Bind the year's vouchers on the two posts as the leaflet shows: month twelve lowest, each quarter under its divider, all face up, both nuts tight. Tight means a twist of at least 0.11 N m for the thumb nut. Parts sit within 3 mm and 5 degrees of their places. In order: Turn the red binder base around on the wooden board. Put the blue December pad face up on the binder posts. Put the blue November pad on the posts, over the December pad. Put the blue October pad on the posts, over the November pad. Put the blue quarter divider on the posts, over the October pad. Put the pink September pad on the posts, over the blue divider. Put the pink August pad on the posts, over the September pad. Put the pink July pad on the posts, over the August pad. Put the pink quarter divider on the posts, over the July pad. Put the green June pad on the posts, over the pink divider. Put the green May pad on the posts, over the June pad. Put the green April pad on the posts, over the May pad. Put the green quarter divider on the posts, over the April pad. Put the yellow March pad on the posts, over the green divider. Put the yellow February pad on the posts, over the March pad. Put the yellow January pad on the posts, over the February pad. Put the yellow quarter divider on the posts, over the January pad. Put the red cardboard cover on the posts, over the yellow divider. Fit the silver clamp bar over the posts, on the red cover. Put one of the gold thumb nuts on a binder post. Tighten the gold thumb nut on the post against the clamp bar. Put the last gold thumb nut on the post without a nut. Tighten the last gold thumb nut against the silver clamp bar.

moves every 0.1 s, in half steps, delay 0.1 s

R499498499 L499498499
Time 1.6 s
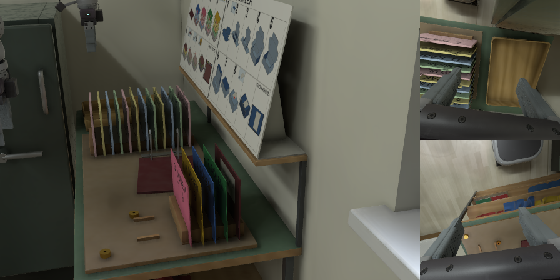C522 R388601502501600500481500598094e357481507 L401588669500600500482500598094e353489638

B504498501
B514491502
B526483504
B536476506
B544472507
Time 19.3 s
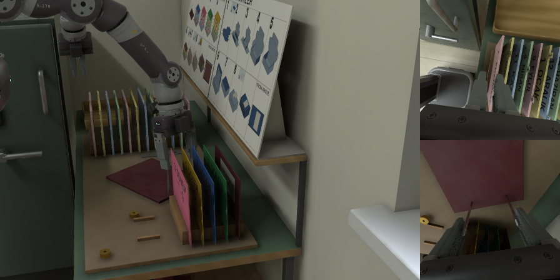C522 R479639547512598487576500565085e427534532 L399598626491593536597501523015e373483598

R497496479500528500500
R495496480499528501500
R495496480499528501500
R497496481500528500500
R497494484500528500500
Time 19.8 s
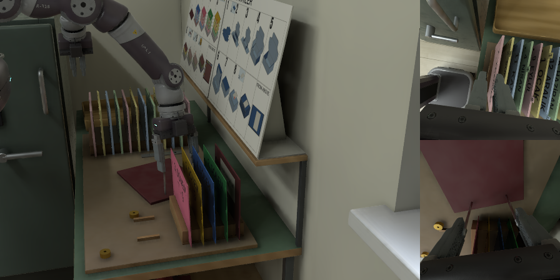C522 R479639542508598484590499543085e428535530 L399598626491593536597501523015e373483598

R495494486499528501500
R496496487500528500500
R495496488501526501500
R496496493501520501500
R496496496500512500500
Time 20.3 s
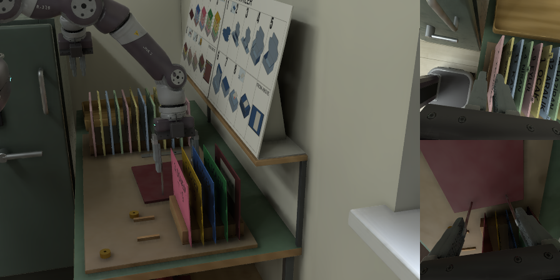C522 R478639539504598483598499522085e429535529 L399598626491593536597501523015e373483598

hold
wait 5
R497494500
hold
hold
hold
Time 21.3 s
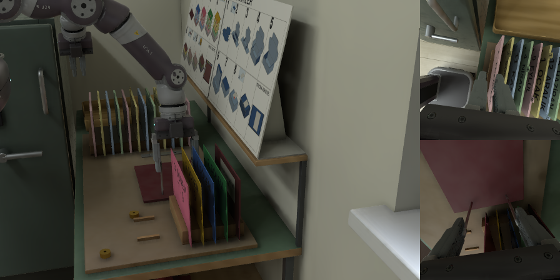C522 R478638539504598483598499521085e429535529 L399598626491593536597501523015e373483598

R499496499501502501514
hold
hold
hold
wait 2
R497492500
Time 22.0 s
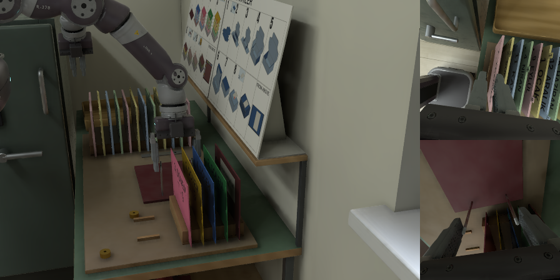C522 R478638539504599483598500520094e429535529 L399598626491593536597501523015e373483598

R497482503
R497470506
R497460506
R497460506
R497468506
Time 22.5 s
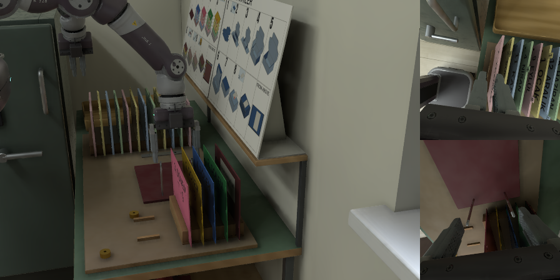C522 R478630541504599483598500520094e427529529 L399598626491593536597501523015e373483598

R499478501
R499490499
hold
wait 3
R499500499
hold
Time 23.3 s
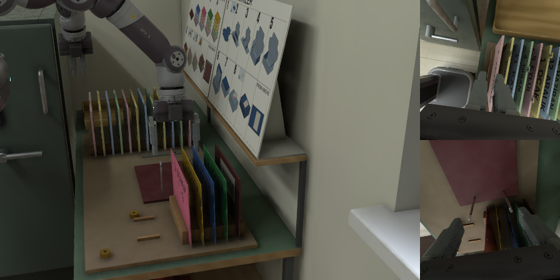C522 R478628541504599483598500520094e427527529 L399598626491593536597501523015e373483598

hold
hold
R501490504505500493460 L510502499
R507478510512500484460 L525506501
R513458518526500469460 L548510505
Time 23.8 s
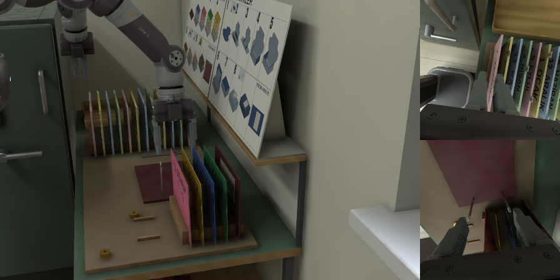C522 R479626542509599487598493520054e425524528 L402599626491593536597501523015e376484598

R520436522536502454462 L570514506
R524412527547504444500 L590516508
R525400528553508442500 L601520511
R525402513552520445500 L607526511
R520416493551532454500 L604530511
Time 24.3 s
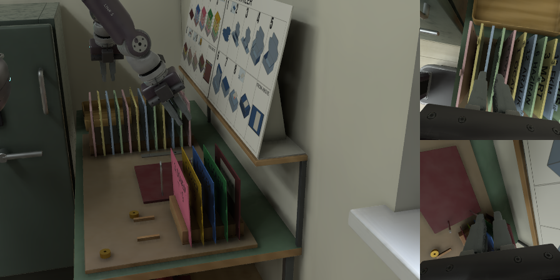C522 R485603548557579523582442498016e411504518 L426605629490593536597502523015e393495601

R507450466545548473500 L593530510
R495484440541562492500 L577530508
R479518422538570509500 L554524506
R465542413535574517500 L532514503
R460550417530570519500 L514506501
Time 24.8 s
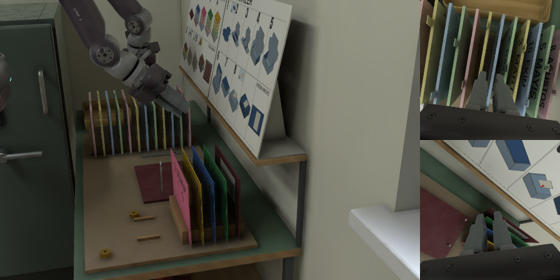C522 R482603530572569509554453430016e407503514 L445612631490593536597502523015e404507602

R463546429526560517500
R470536449518544514500
R482524471510528508500 L497498500501500499500
R491512487504514504500 L497498500
R496504496
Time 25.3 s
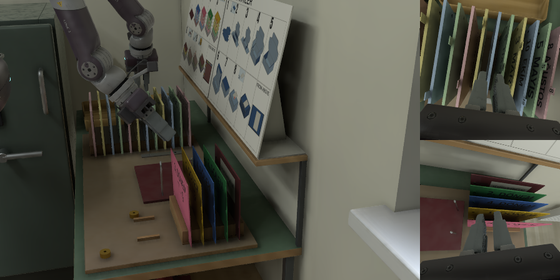C522 R477610520567574498534466412016e408505513 L445612630491593537597501523015e404508602

hold
hold
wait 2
L499498501
hold
hold
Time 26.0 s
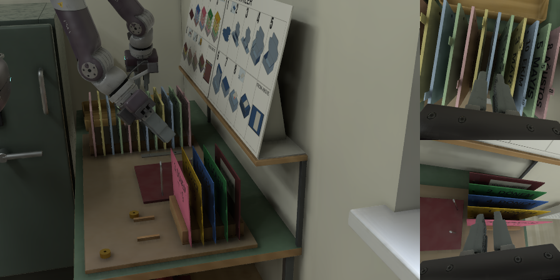C522 R477610520567574498534466412016e409505513 L445612631491593537597501523015e404508602

hold
L497506503
L497516508
L495526512
L495532515
L495536515
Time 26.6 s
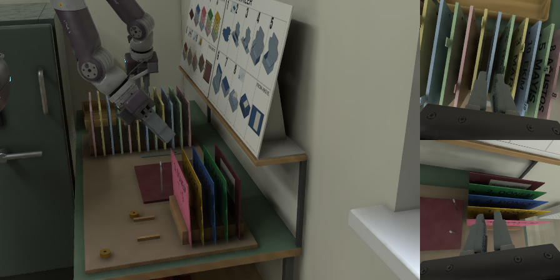C522 R477610520567574498534466412016e409505513 L445617633491593537597501523015e406511604

L494536514
L495528510
L495518507
L497508503
L499502501
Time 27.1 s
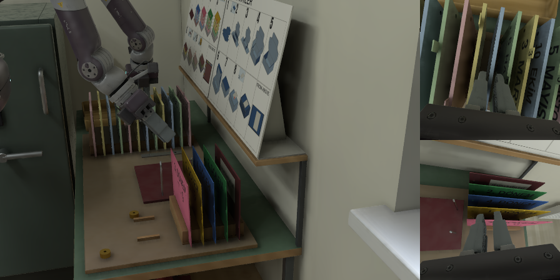C522 R477610520567574498534466412016e409505513 L444625636491593537597501523015e408516606

hold
L497498500
L497498500500500500485
hold
hold
hold
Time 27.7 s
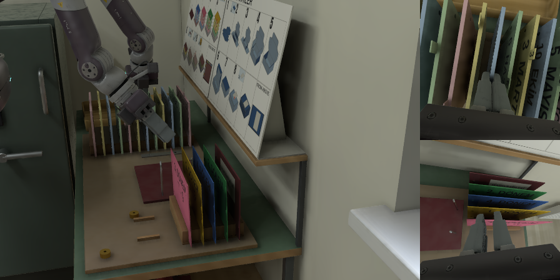C522 R477610520567574498534466412016e409505513 L444625636491593537597501523006e408516606

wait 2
L492498497
L486498496
L476498495
L469498493
L462498491
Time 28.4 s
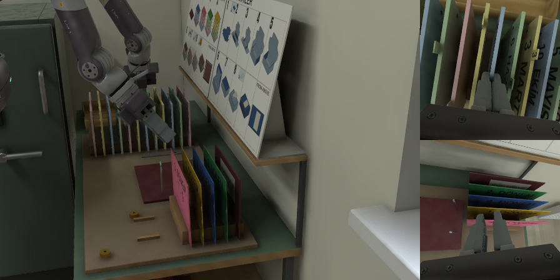C522 R477610520567574498534466412016e409505513 L442625636494593537597498523006e406514605

L454498488
L450498489
L454498491
L464498492
L473498494500498506500
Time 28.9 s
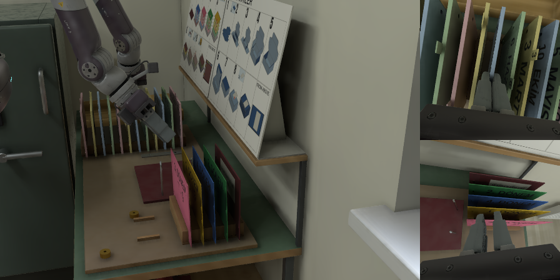C522 R476610520567574498534466412016e408505513 L435625634494593537598498522006e404511605

L480498496
hold
hold
hold
hold
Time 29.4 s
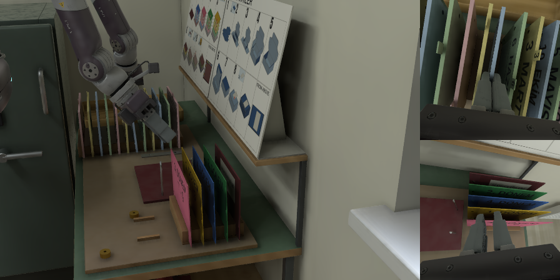C522 R477610520567574498534466412016e408505513 L434625633494593537598497522006e403511605

hold
hold
hold
hold
L486498499
L490496498
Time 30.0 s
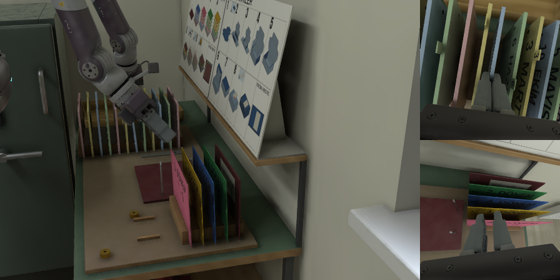C522 R477610520567574498534466412016e408505513 L434625633494593537598498522006e403511605

L496494501
L501488501
L506472500
L507460499
L506440492
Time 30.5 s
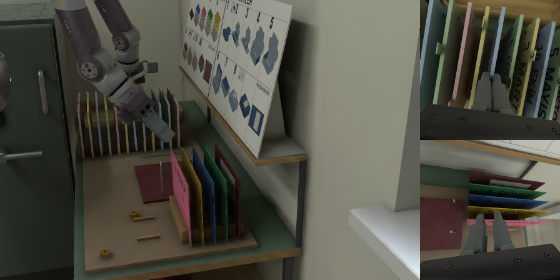C522 R476610520567574498534466412016e409505513 L435621634491593537597500522006e403509605

L507420483
L507404472
L506392465500502500500
L509388459501504501500
L509394459507508505500
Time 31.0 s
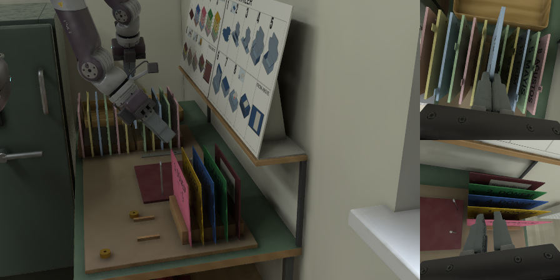C522 R476610520567574498534466412016e409505513 L437597627492593537598500522006e392493598

L509408459518518505500
L506422459528528507500
L506438459538538509500
L508450461545546511500
L508462461548550511500
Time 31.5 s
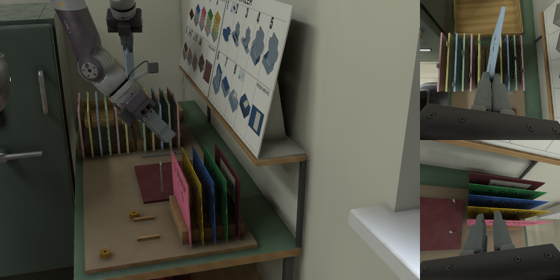C522 R477610520567574498534466412016e409505513 L440576616498580560600505497006e386487585

L511472461548550511500
L512480462549550512500
L513488464549550512500
L515496463548550511500
L515502460548550511500
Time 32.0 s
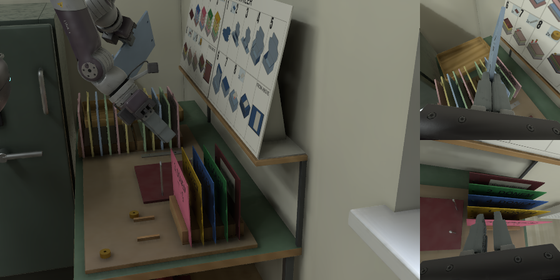C522 R477610520567574498534466412016e409505513 L443570606527546584587527458006e386492572

L513510458549550512500
L513518458549550512500
L513528458549550512500
L515534457549550512500
L514544455548550511500
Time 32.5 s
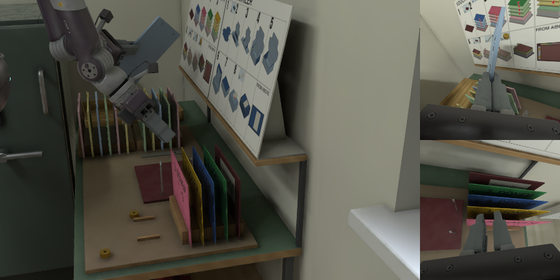C522 R477610520567574498534467412016e409505513 L448575593564512576556560443006e391505560

L512552454548550511500
Re499500499 L512560451549550512500e542590478
L512570451549550512500
L511582450549550512500
L510594448549548512500
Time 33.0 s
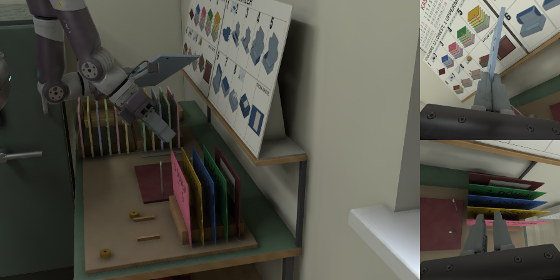C522 R477610520567574498534467412016e409505513 L452592579592494538523588458006e402530556

L511604447548548511500
L511610450545546511500
L509606457539540511500
L508594464532532509500
L505568476524522505500
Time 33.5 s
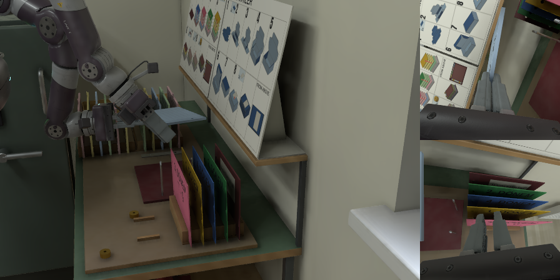C522 R477610520567574498534467412016e409505513 L456623563600497492503600495006e408557564

L503540489514514504500
L503516497507506502500
hold
hold
hold
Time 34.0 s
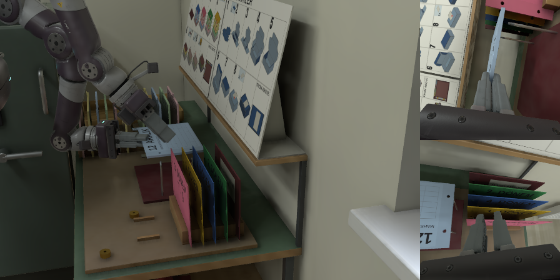C522 R477610520567574498534467412016e409505513 L457628561599500485501600501006e409561567

L499498501
hold
L497500500
L497504497
L499508493499502499500
L500512492
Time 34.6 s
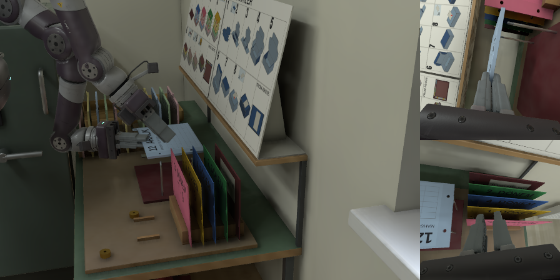C522 R477610520567574498534467412016e409505513 L457629561599499485501600501006e408563566

L502510493
L502504496
hold
hold
L497498500
L497502497
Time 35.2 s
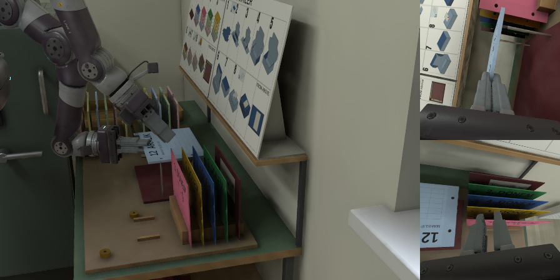C522 R477610520567574498534467412016e409505513 L457632559599499484501600501006e408564565

L499506499
L497510500
L497510500
L497510500
hold
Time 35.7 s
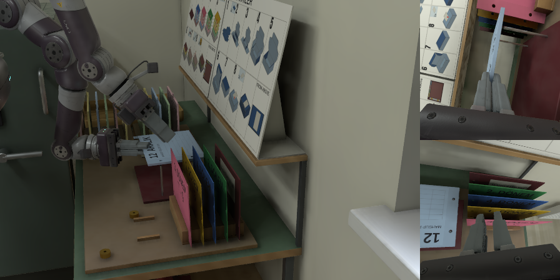C522 R477610520567574498534467412016e409505513 L457634559599499485501600500006e407567565

hold
hold
L499502501
L499510501
L499524501501500504500
L499538501504500510500
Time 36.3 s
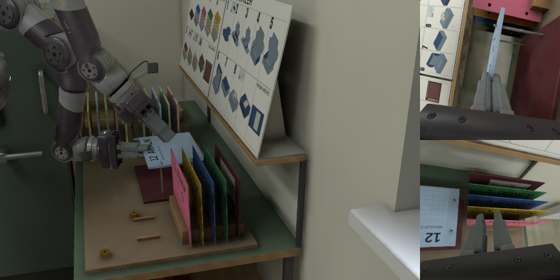C522 R476610520567574498534467412016e409505513 L457636559599498484502600499006e407570566

L499550501508500515500
L499552501509502519500
L500536500508502515500
L499524501505500509500
L499512501
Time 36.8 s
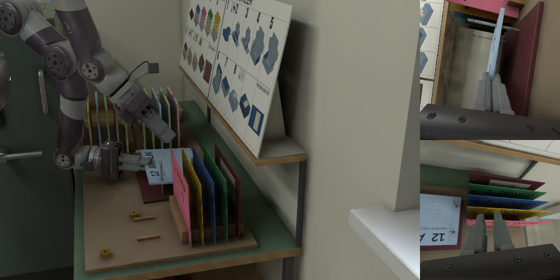C522 R477610520567574498534467412016e409505513 L458647559598509484491600502006e406574567

hold
hold
hold
L499498501500498500533
hold
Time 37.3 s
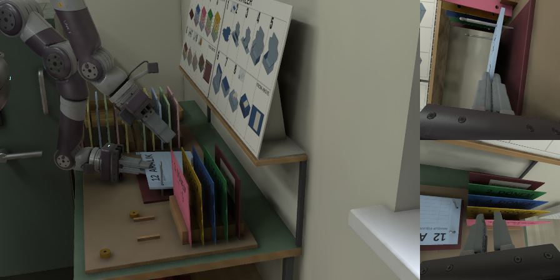C522 R477610520567574498534467412016e409505513 L458648559598511484490599503023e406574567

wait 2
L497498500
hold
L493498507
L486498515
L479498527
